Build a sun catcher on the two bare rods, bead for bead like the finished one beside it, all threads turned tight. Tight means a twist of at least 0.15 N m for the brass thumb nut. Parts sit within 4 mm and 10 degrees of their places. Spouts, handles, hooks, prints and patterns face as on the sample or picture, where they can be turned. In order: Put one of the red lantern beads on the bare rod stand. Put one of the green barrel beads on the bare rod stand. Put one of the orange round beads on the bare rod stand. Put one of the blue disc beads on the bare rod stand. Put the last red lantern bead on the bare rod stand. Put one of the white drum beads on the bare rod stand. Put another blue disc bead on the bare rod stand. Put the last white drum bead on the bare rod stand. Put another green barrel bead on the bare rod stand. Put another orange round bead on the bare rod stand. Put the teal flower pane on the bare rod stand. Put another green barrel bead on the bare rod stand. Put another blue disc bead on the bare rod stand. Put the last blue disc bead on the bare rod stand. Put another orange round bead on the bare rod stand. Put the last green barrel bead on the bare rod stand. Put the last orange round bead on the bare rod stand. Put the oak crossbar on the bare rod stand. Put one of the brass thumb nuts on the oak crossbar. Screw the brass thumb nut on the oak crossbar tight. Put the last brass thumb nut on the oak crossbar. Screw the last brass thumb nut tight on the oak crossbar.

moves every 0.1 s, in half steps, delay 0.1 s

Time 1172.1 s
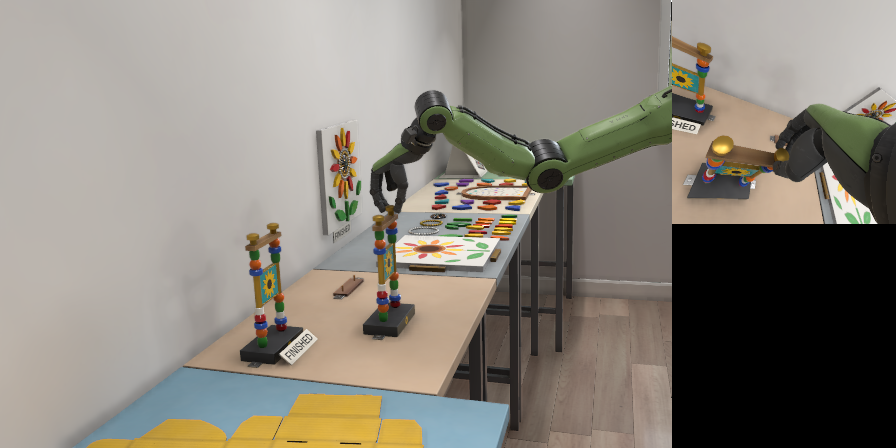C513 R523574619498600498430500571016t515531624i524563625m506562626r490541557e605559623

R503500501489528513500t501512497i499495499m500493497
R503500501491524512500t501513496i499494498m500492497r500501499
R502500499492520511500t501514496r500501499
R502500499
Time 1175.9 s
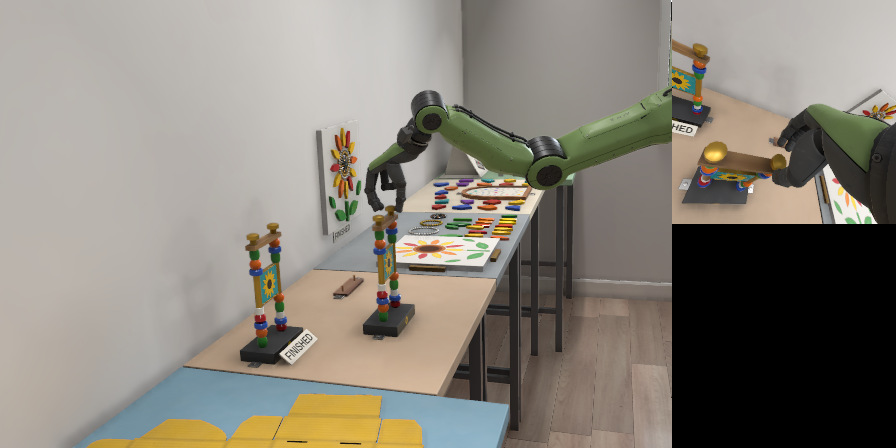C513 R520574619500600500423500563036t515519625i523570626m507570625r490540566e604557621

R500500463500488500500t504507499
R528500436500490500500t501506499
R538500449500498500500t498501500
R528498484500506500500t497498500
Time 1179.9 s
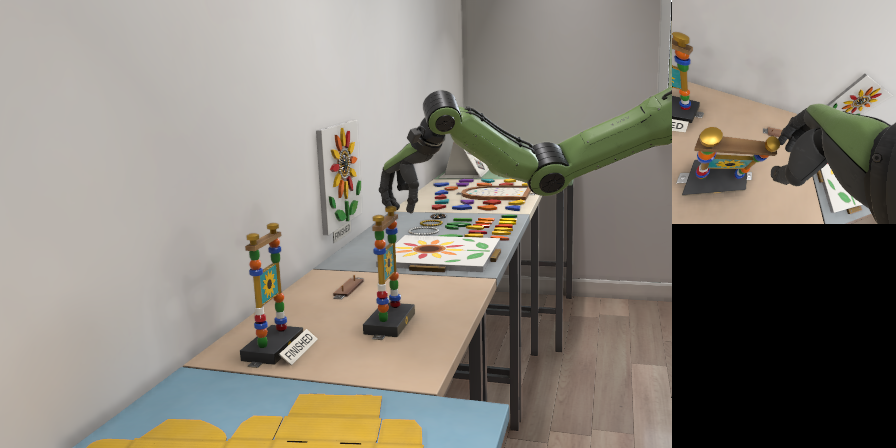C513 R525575624500600500433500575031t515523624i523568625m506570625r490540566e606559626

R465500511500486500500i501500500
R484498488500486500500i500502500
R494498478501490502500
R492500474501490502500t504503500
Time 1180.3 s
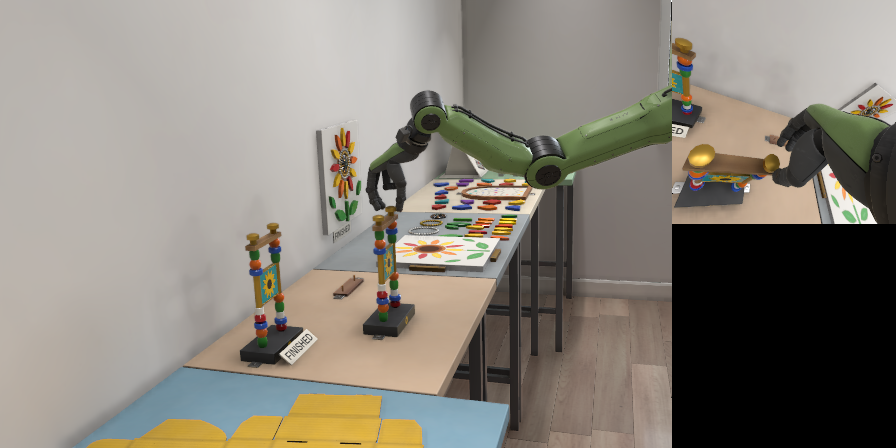C513 R522574622500600500427500568035t511520624i523570625m506570625r490540566e605557624

R485502477500488500500t505504500
R488502486500490500500t506505500
Rt505506499
R498500501500500500500t504507499
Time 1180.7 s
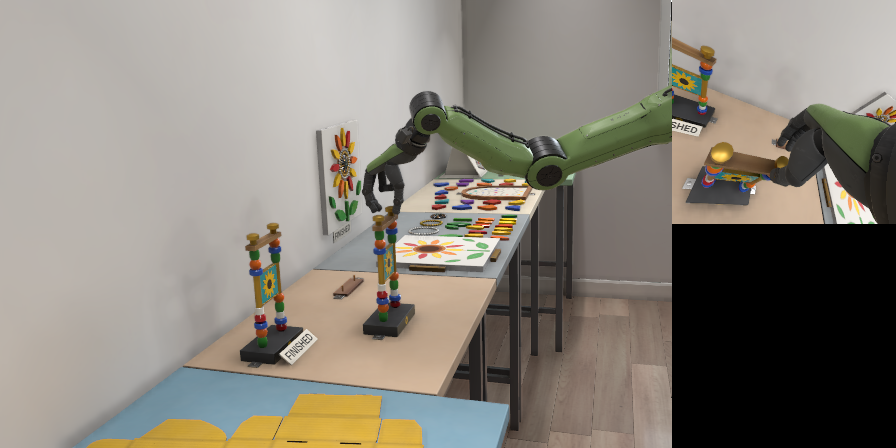C513 R520575619500600500423500564034t516521625i523570625m506570625r490540566e604557622

hold
Rt500506499
R498500501
R489500501500496500500t498507499
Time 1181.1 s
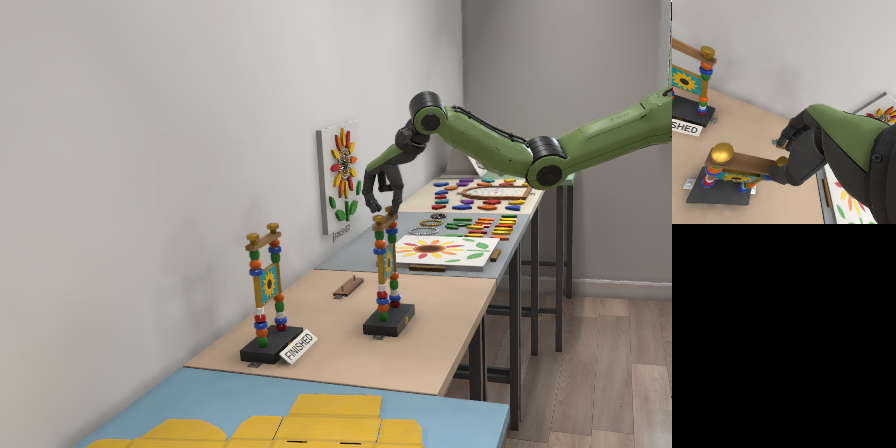C513 R520575619500600500423500564033t518522625i523570625m506570625r490540566e604557622

R484500495500490500500
R502500462500488500500t498507499
R527500434500488500500t497507499
R536500450500498500500t498500500
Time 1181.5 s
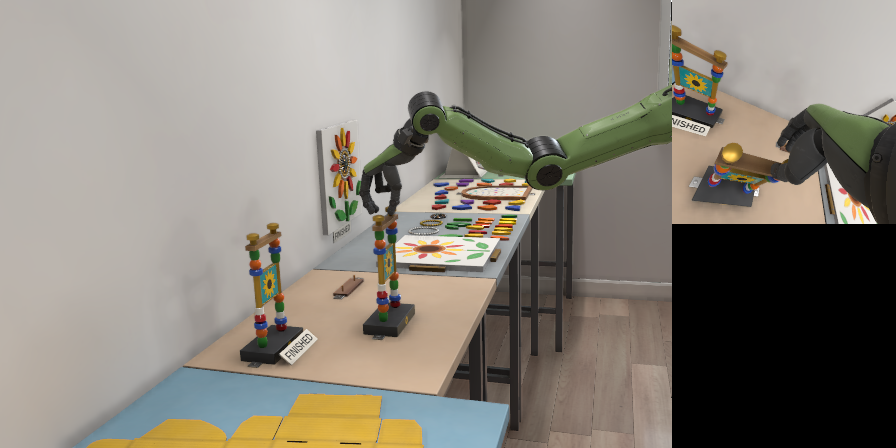C513 R521575613500600500419500559027t516528624i523570625m506570625r490540566e604559619

R527498487500506500500t499496500
R512500516500510500500
R502502529500512500500m500499500
R516500541499520498500
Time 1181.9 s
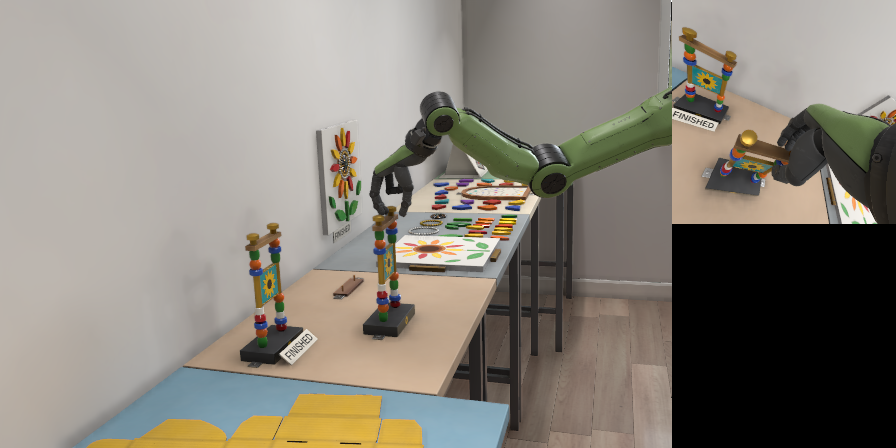C513 R523575612499600500423499563032t515524624i523570625m508572625r490540566e605560620

R534500548501528497500t500499501
R544500537501528497500
R538498518499520498500i499498500m498490498
R503498526i498491499m499496499
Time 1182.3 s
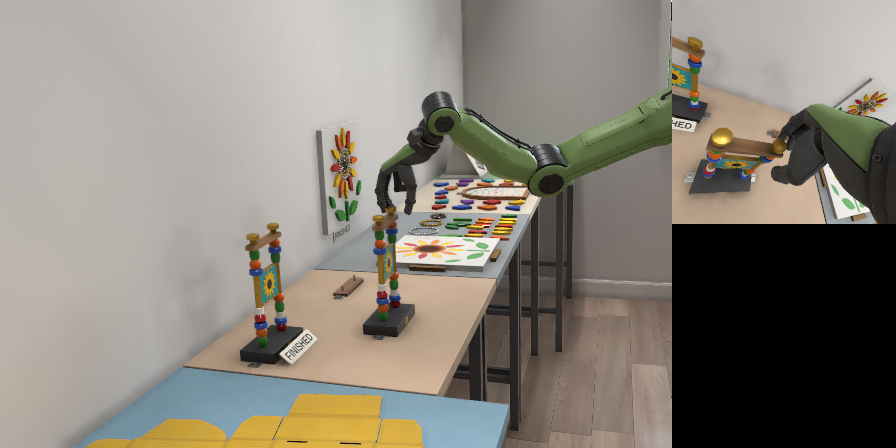C513 R529575619500600500433500574036t515523625i524577626m506570625r490540566e607561625

R467498544i499490499m500499500
R455500534500494500500m500501500
R465502511500486500500i500500501
R483500487501486502500i500502500m500501500
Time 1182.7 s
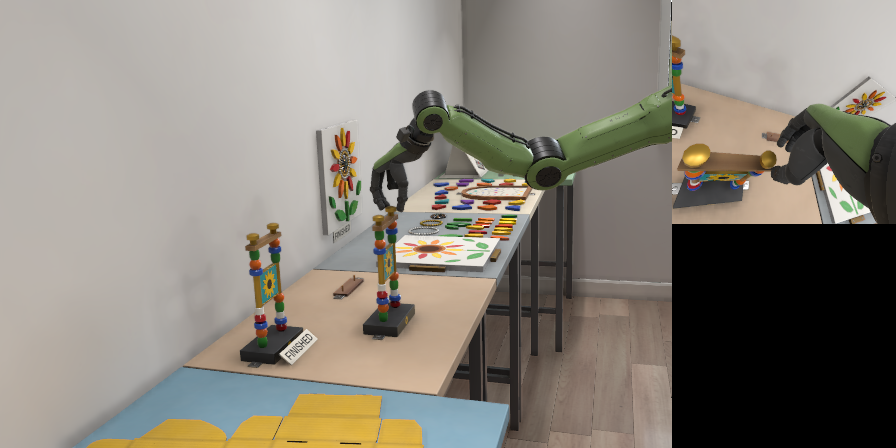C513 R522575624501600500429501571033t512521625i523569626m506570625r490540566e605557625

R494498478501490502500
R492500474501488502500t505503499
R485502477500486500500t506504499
R478502485500486500500t506505499
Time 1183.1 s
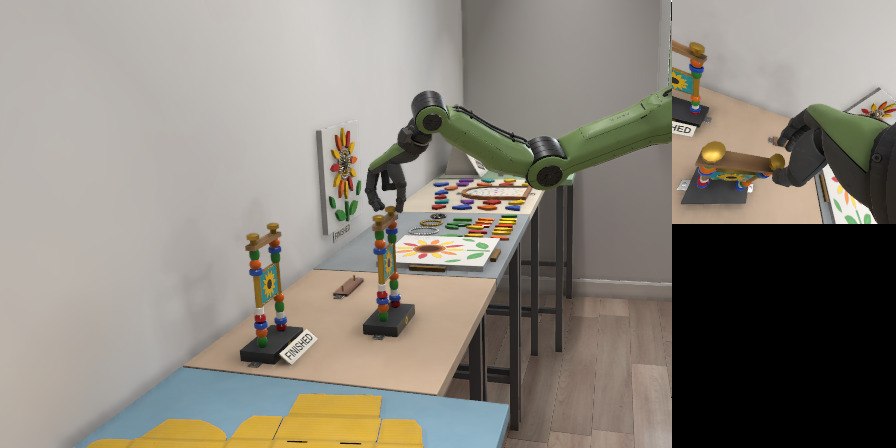C513 R521575620500600500424500565036t513519625i523570625m506570625r490540566e604557622

R475500493500488500500t505506499
R490500487500492500500t503506499
R508500477500494500500t500506499
R515500478507488496500t499503500
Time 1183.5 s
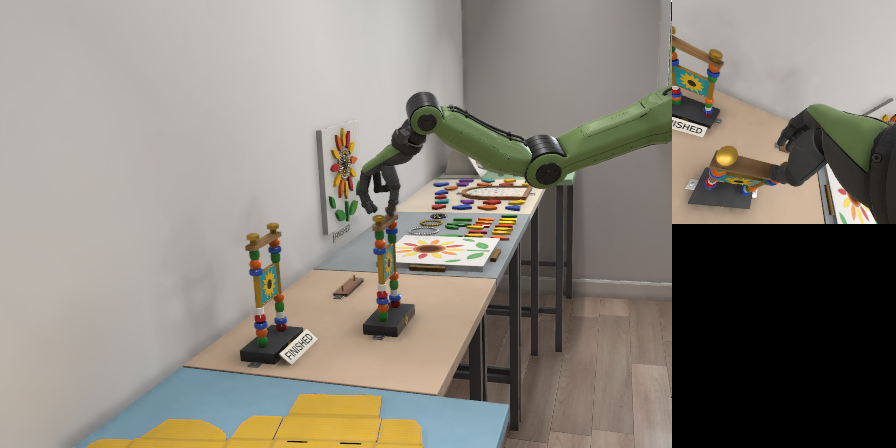C513 R519575617500600500420500560030t518525624i523570625m506570625r490540566e604557620

R513502490512480493500t497499500
R509502500516474491500
R508500502517472490500t498497500
R508500502517472490500
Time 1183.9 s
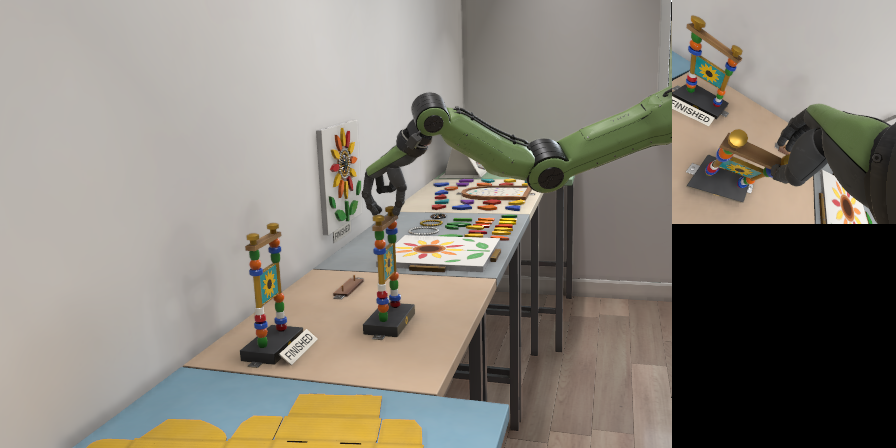C513 R521575616505599511411500546031t516524624i523570625m506570625r490540566e605558620

R508500502517474490500
R508500502517474493500
R506498503518476495500
R505500502514480497500
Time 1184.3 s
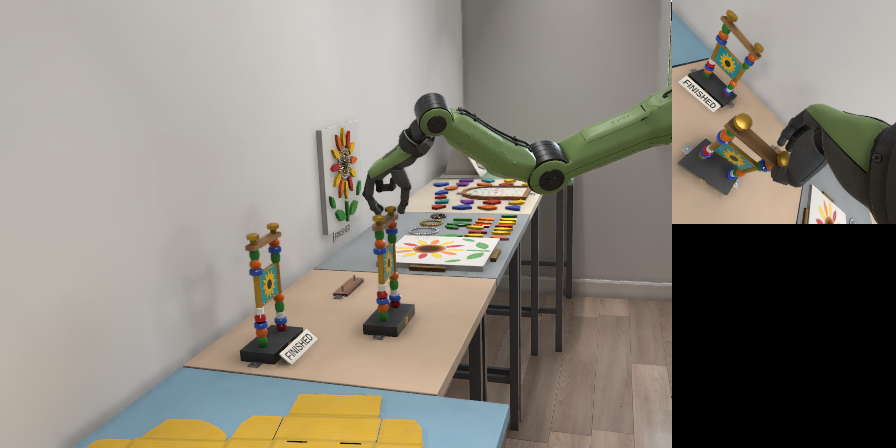C513 R523575618507596526404500527032t515523624i523570625m506570625r490540566e605560621

R504498503511484496500
hold
R500500500502496499500
hold
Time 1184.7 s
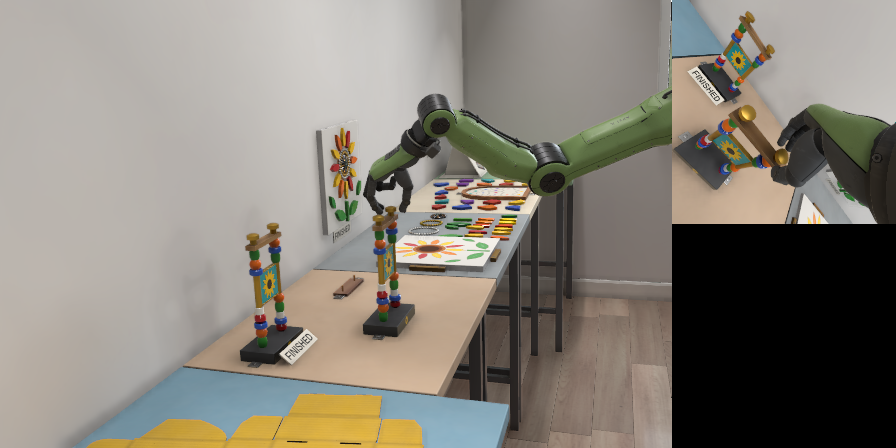C513 R523575618507595530402500522032t515523624i523570625m506570625r490540566e606560622

R502500499500500500500
hold
Rt500502500i500497500m500497500
Rt500503500i500496500m500496500
Rm500496500
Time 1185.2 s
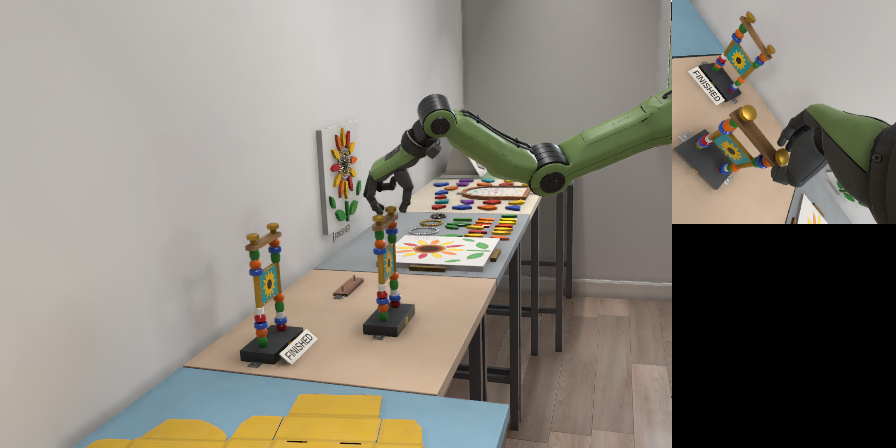C513 R523575618507595530402500522030t515524624i523569625m506569625r490540566e606560622

Rt500503500i500496500m500496500
Ri500496500m500496500
Rt500502500i500496500m500496500
Rt500503501i500496500m500501500
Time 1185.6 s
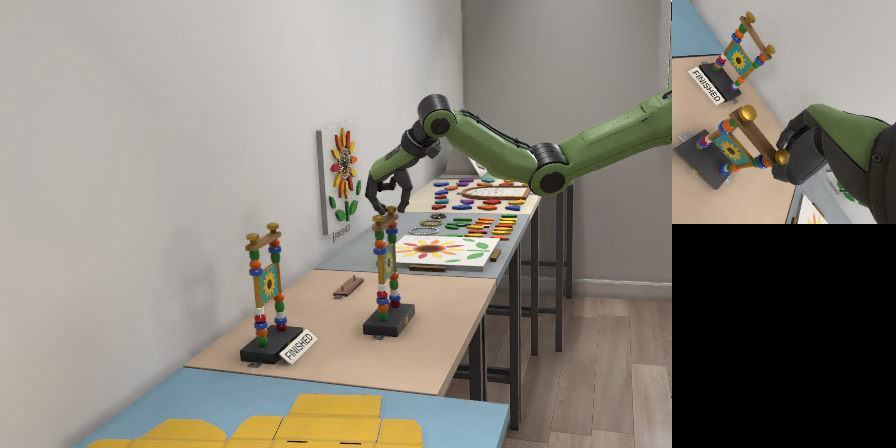C513 R523575618507595530402500522022t515527624i524564625m506565625r490540566e606560622

Ri500501500
Rt499503500i500501500
Rt499505500
Rt500506500
Rt501509497i499495498m500495498r500500499
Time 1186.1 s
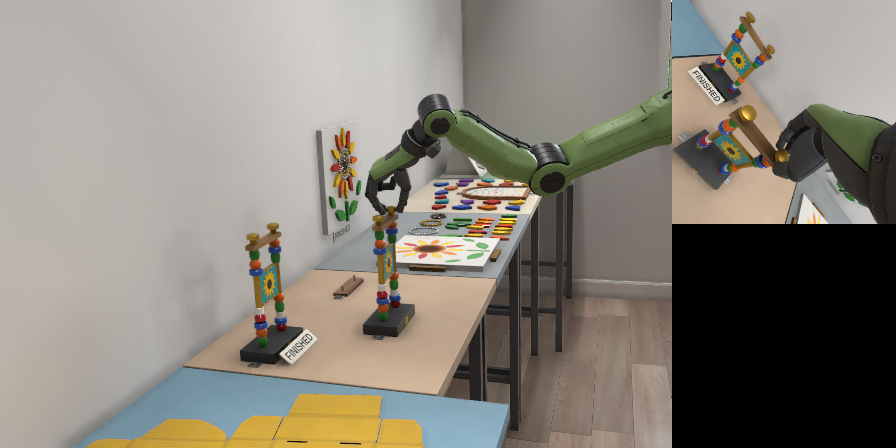C513 R523575618507595530402500522019t515531625i524564625m506566625r490540566e606560622

Rt502516494i499491497m500492497r500500497
Rt502521492i498489497m500490496
R500498500498502501500r500500497
R499498503492512502500t502521492i498490497m500491496r500500497
R500498504484524504500t502522492i499489496
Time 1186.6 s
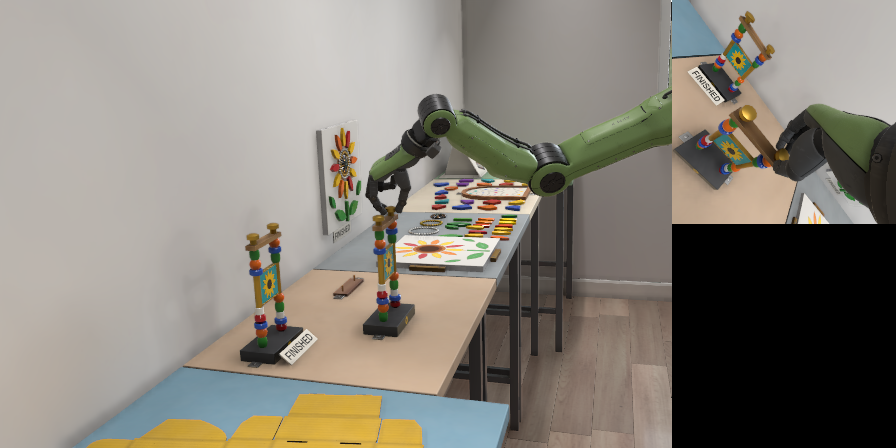C513 R523575618508596526404500527016t515532624i523562625m506564624r490540561e606560622

R500498504481532506500m499490496r500500497
R501498506482534508500t504525490i498488496m499489496r500501497
R502498508483534510500t505528488i498488496m499488495
R502498508483534510500t506528488r500501498
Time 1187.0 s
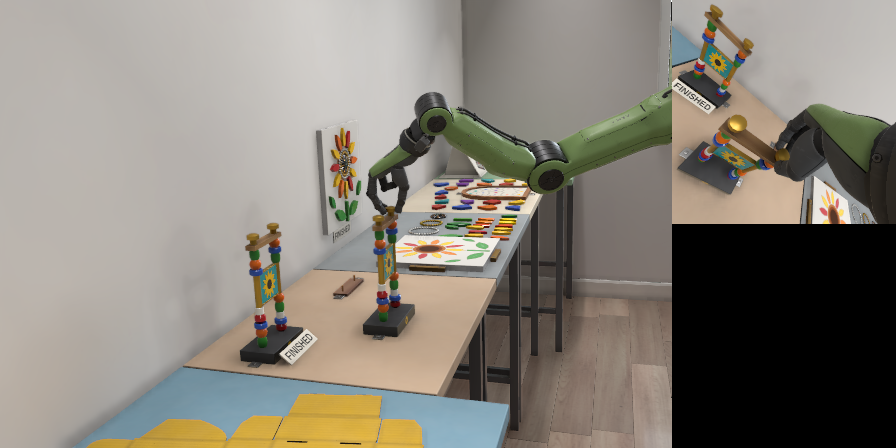C513 R523575618507599514411500546015t513532624i524561625m506564624r490541558e605559622

R503498505484532509500r500501498
R503498505486526508500
R500498504494516506500
Ri497487495r500501499
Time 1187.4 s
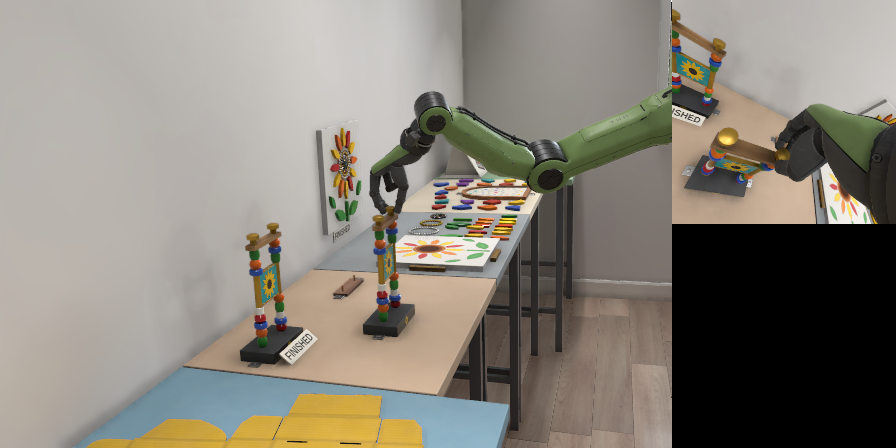C513 R523575618503600504421500562015t513533624i525562625m505564624r490542556e605559622

hold
R500498504500500500500
R502498503498502501500t507527489
R502498503495512503500
R503498505491522508500
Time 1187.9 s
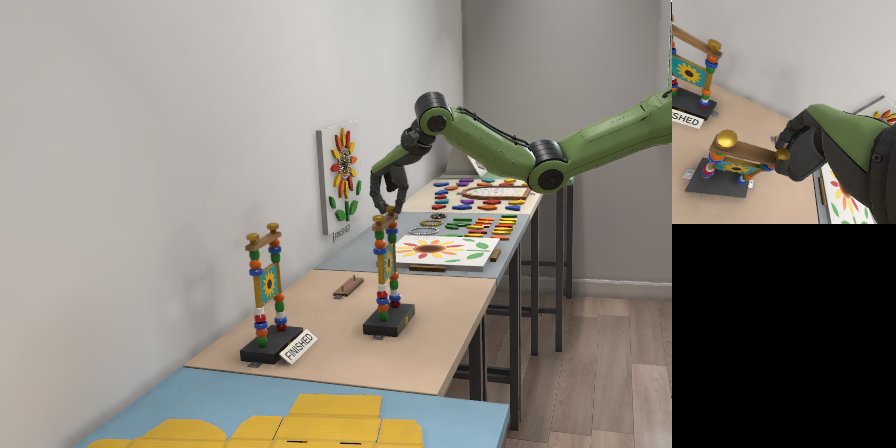C513 R523575618502600502423500564015t514533624i525562625m505564624r490543556e605559622

R503498505488526511500
R503498505489528513500
R505498504489528513500t508527488i497486495m500488496
R505498504490528515500
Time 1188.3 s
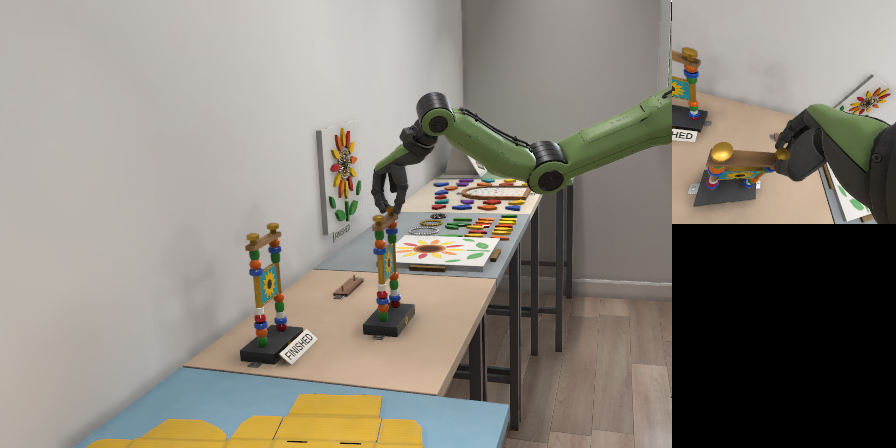C513 R523575618493600494437500577015t514533624i525562625m505564624r490543556e606560624

R505498504490528515500
R505498504490526515500
R505498504490524515500
R505498504492520514500
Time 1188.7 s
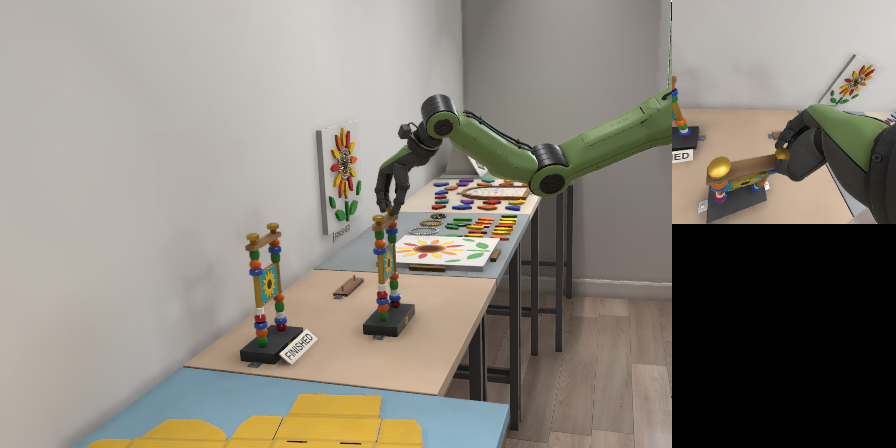C513 R524575618482598490451500587015t515533624i525562625m506563624r490543556e607562625

hold
Ri496485494m500489496
hold
hold
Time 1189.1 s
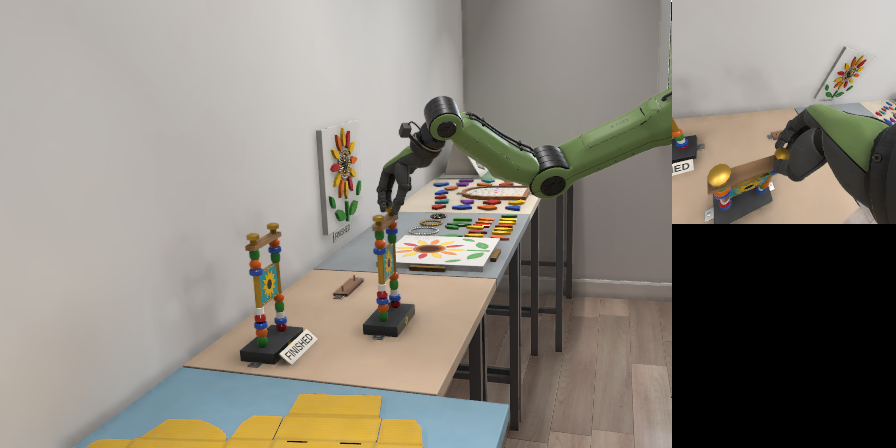C513 R524575618478597489455500590015t515533624i524562625m506563624r490543556e608562626

Rt503514495i498492497m500495498
R502496503t500501500i501500500m500499500
Rt500499500i501501500m500502500
R503496501500498500500t500498500i500503500m500503500
R499498498505490493500t500498499i500504500m500504500
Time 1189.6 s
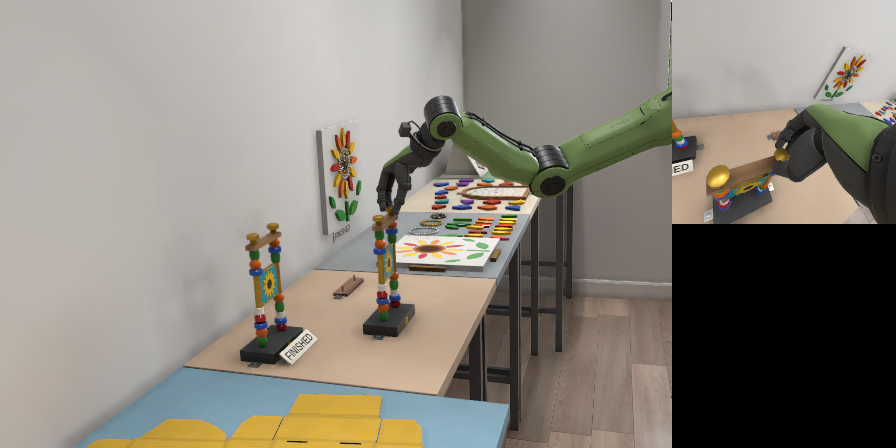C513 R524575619478597489456500590019t515530624i525564625m506564624r490543556e608562626

R497500499508478486500t500494500i499506500m500506501r500499503
R495502496513470481500t500493500m500504501r500499505
R495502496513468481500t500496501r500499505
R497500495513468481500t500499500r500499506
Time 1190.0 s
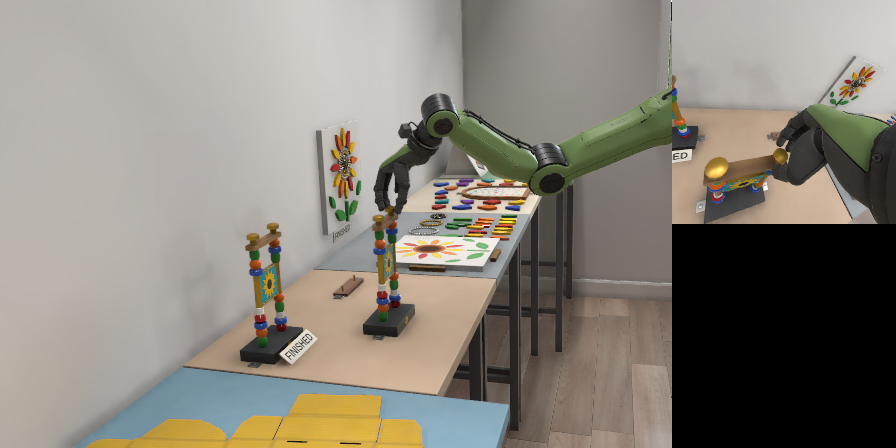C513 R524575619489599492442500581031t515524624i524570625m506570625r490542559e606560624

R498498497513466483500r500499505
R498498497514466485500r500499504
R496500497515466487500
R498500497516466488500i499500500
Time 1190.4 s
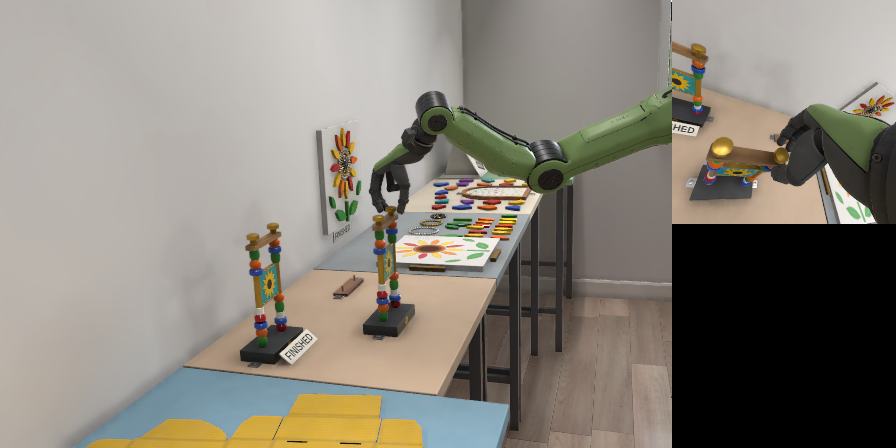C513 R524575618502600501425500566031t515524624i524570625m506570625r490540565e605559622

R498500497516466488500r500500501
R499500498517466490500
R498500497517466490500
R500500496518468492500
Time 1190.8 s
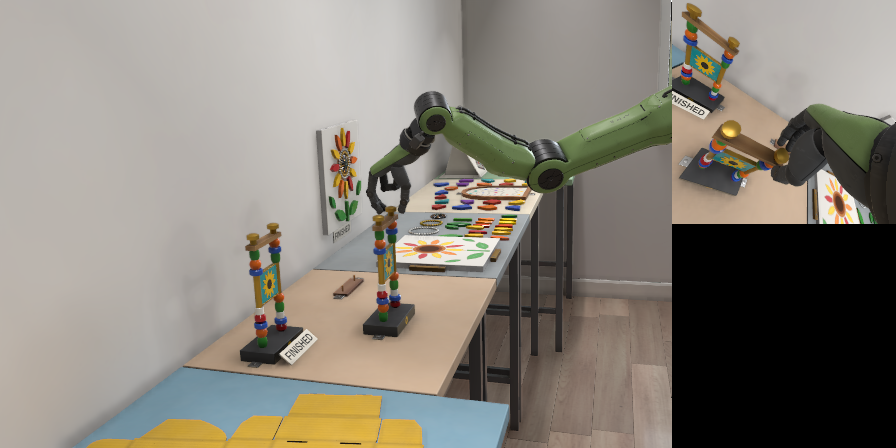C513 R523575619507599515411500545031t515524624i523570625m506570625r490540566e605559622

R500500496517470493500
R500500496516474496500
R500500496514478497500
R501500497508486498500
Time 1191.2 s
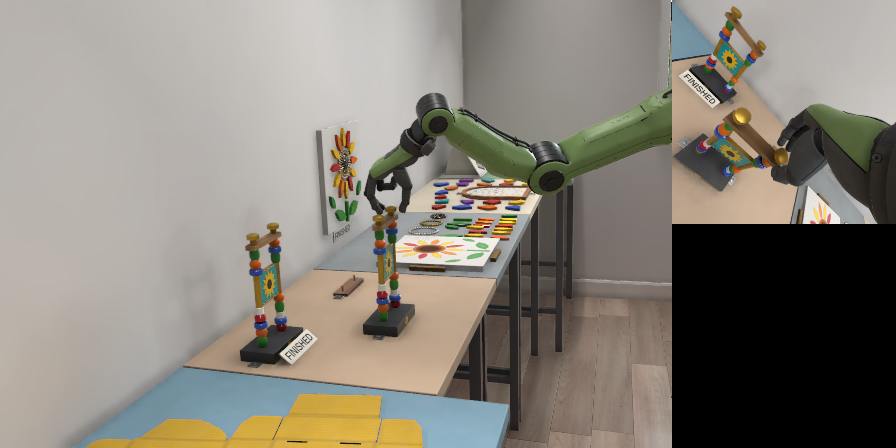C513 R523575618507596527403500526031t515524624i523570625m506570625r490540566e606560622

hold
hold
Rt500503500i500496500m501496500
Rt500504500i500495500
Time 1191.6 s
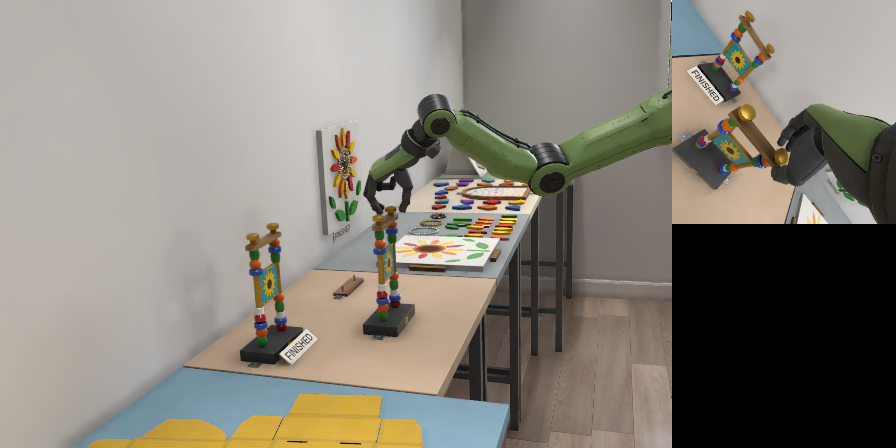C513 R523575618507595530402500522030t515524624i523569626m506569625r490540566e606560622

Rt500504500i500495500m500496500
Rt500504500i500495500m500495500
Rt500503500i500495500
Rt500503500i500497500m500495500
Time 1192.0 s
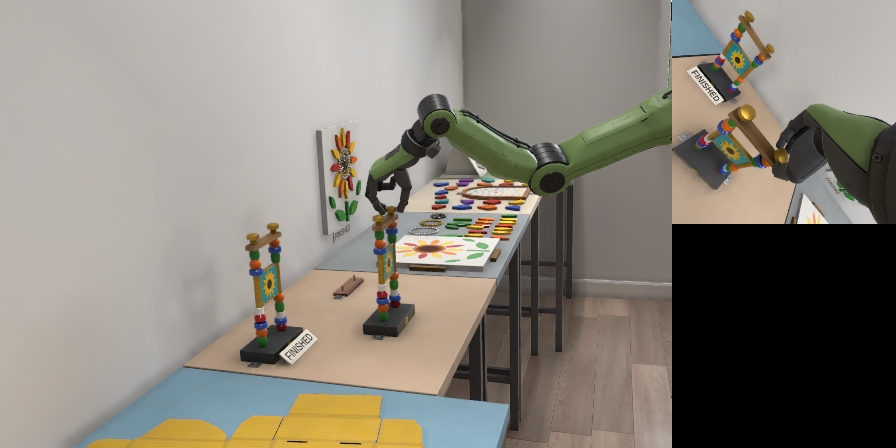C513 R523575618507595530403500522020t515529624i524564626m506564625r490540566e606560622

Rt499500500m500499500
Rt501511497i499494498m500495498r500500498
Rt502522493i498488496m499490495r500500497
Rt503528489i498485494m499486493r500500497
R502498499500502500500r500500497
R501498502492512502500t503527489i498484494m499486494r500500497
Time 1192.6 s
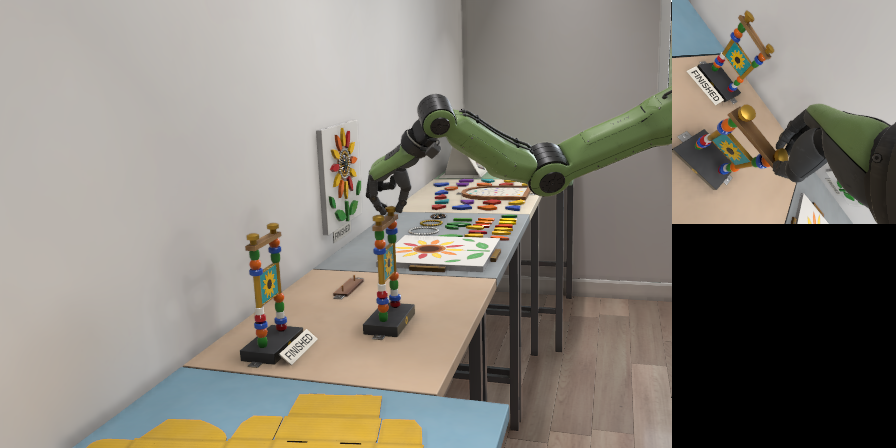C513 R523575618507595530403500522016t515531624i524562625m506562625r490540563e606560622

R499498503487522505500r500500497
R499498503482528505500r500500497
R499498503483530507500
R499498503485528506500r500501497
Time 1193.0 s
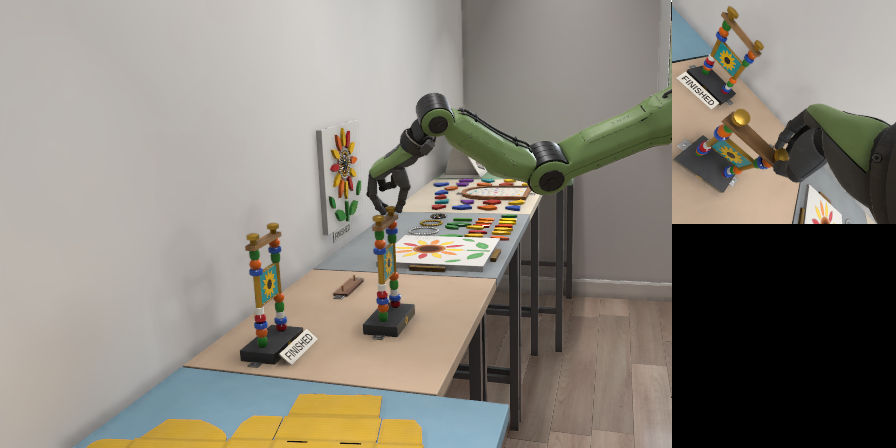C513 R523575618508598518408500540015t513531624i525561625m505562625r490540559e605559621

R502498503488524507500
R501498502493514504500
Rt508528489r500501499
hold
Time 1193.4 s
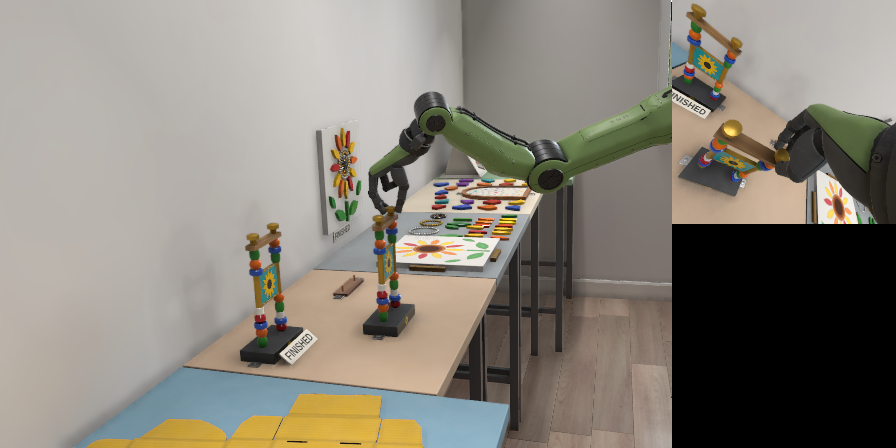C513 R523575618507599512413500549014t512531624i525560625m505562625r490541557e605559622

hold
R501498502493514504500
R502498503489526509500
R504498503485532511500
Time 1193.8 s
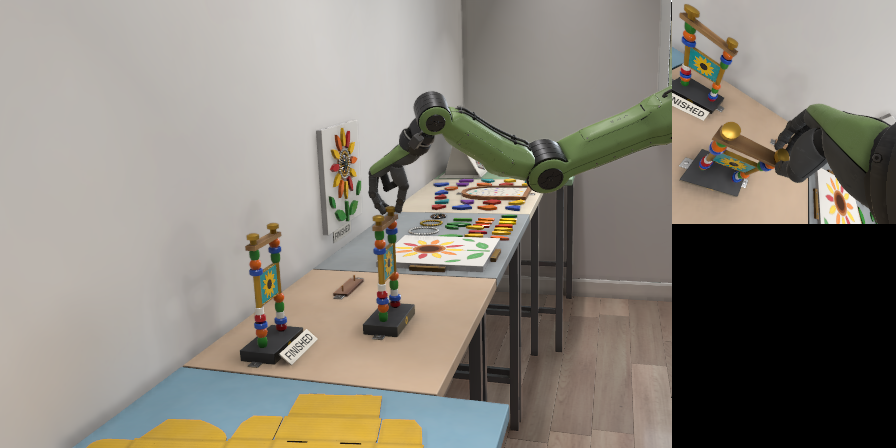C513 R523575618504600506419500558014t512532624i525560625m505562625r490542556e605559622

R504498503485530511500t510528488i496486495r500501499
R504498503487528510500
R504498503490524510500
hold
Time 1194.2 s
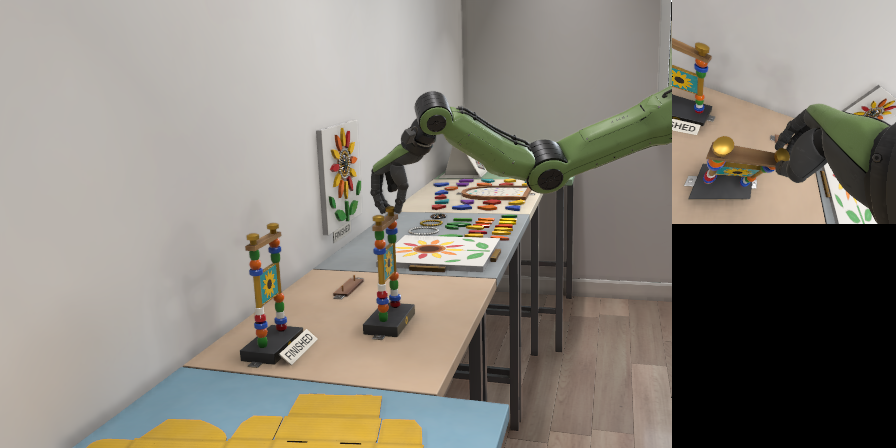C513 R523575619497600497431500572014t512532623i524561626m505562625r490543555e605559623

hold
R501498502500502500500t511527489i497484494
hold
R501498502498504501500
R503498501494514506500t512528488i496483493
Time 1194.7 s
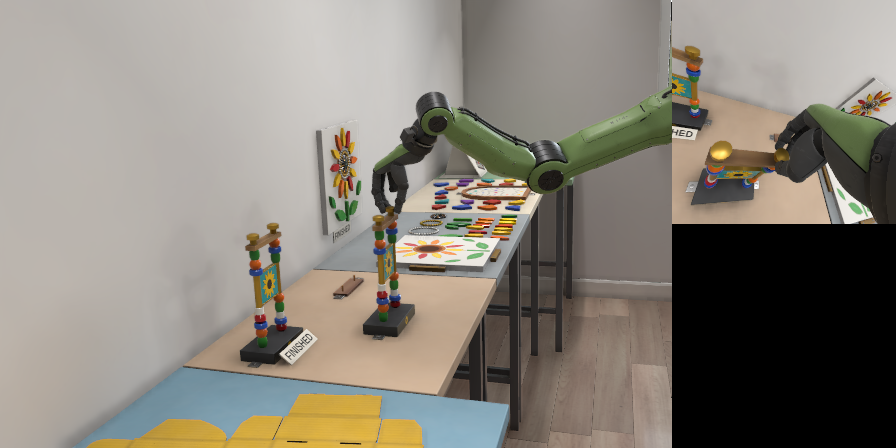C513 R523575619497600497432500573014t512532624i525561626m505561625r490543555e606559623

R503500501491524512500
R504500503488530516500
R505500502487532519500
R505500502489528518500
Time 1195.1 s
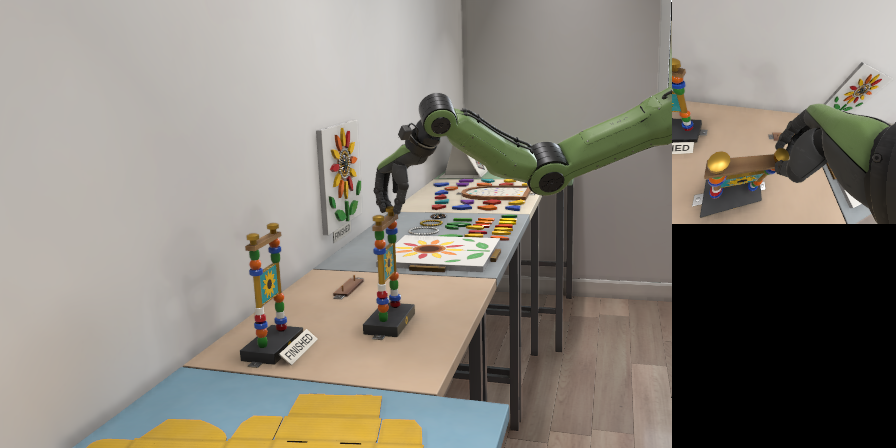C513 R523575619486599491446500584014t513532624i524561626m505561624r490543555e607561625

R504500500490524515500
R503500501494514510500
hold
hold
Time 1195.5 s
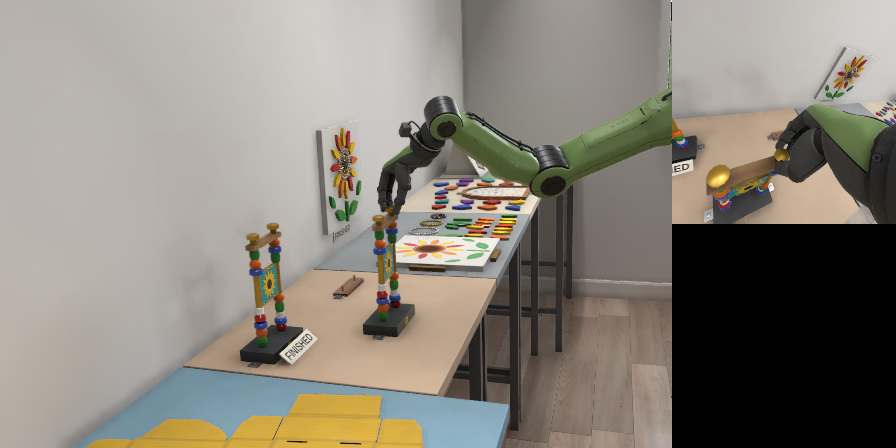C513 R524575619477597489455500589014t513532624i524562626m505561624r490543555e608563626

R502498499t510522492i498487495m501491497
R502496499t504507498i499495499m500497499
Rt500499500i500501500m500501500
R500496500499500498500t500498500i499502500m499502500
R499498498504490491500t500497500i499503500m500503500
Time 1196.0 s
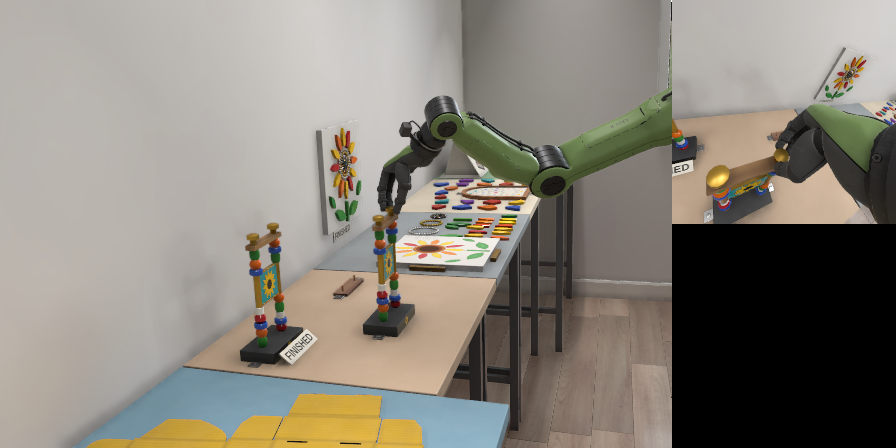C513 R524574619478597489455500589020t512529624i524564626m505563625r490543555e607562626

R496502497508478486500t500497500i500504500m500504500
R496502497513470481500t501494500i500507499m501507500r500498504
R497500499513468481500t502495500i500505499r500499505
R497498499513468483500m501503501r500500506
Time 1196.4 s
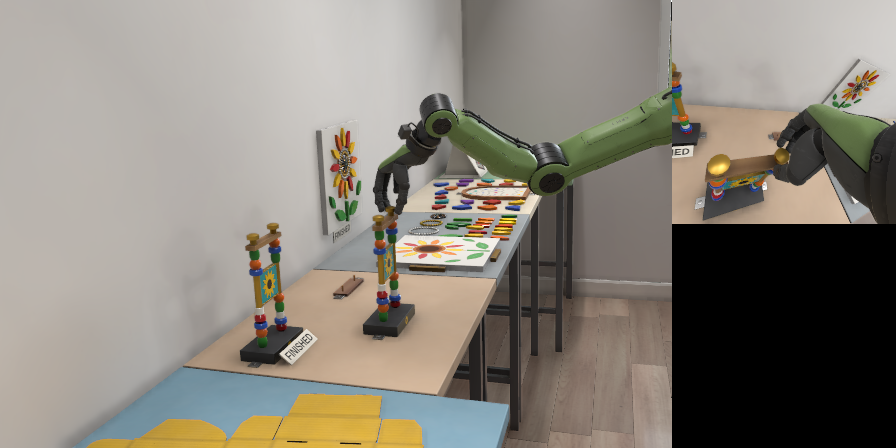C513 R523575619491599493440500580031t513524624i523570625m505569625r490542559e606560624

R496500497513468483500r500499506
R498500497514466485500
R498500497515466487500t501500501r500498504
R498500497516466488500
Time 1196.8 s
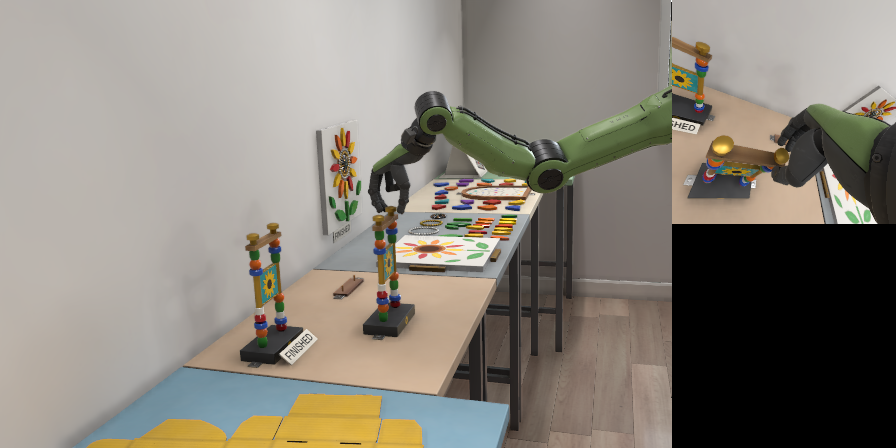C513 R523575619503600504421500561033t515523624i523571625m506570626r490540565e605559622

R498498497516466488500i500499500r500500501
R498500497517466490500
R500500496517466490500
R500502496518468492500
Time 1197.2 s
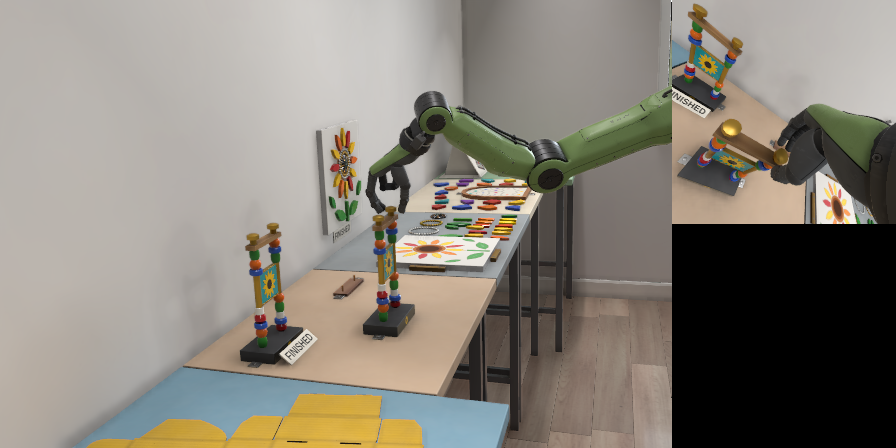C513 R523575619508598516409500542032t515523625i523570625m506570626r490540566e605559622

R499500494517470493500
R500500496515474494500
R500498496514478497500
R501500497508486498500
